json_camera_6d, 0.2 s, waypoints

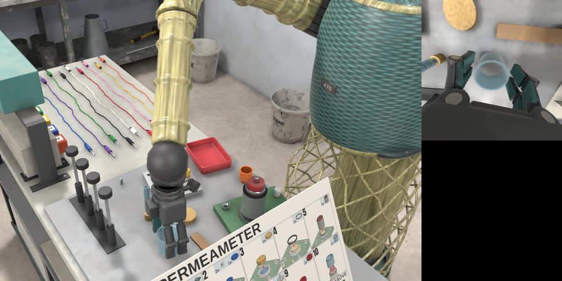R -98 230 1017, -4 81 59, 43 55 -72, 74. Base. Camera 840, 4 -81 -59
{"arm": {"position": [-0.098, 0.230, 1.017], "rotation": [0.901, -0.224, 0.371, 0.431, 0.547, -0.717], "gripper": 0.074}, "base": [0.000, 0.000, 0.000]}

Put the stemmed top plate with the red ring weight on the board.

{"arm": {"position": [-0.097, 0.215, 1.006], "rotation": [0.901, -0.225, 0.372, 0.433, 0.546, -0.717], "gripper": 0.074}, "base": [0.000, 0.000, 0.000]}
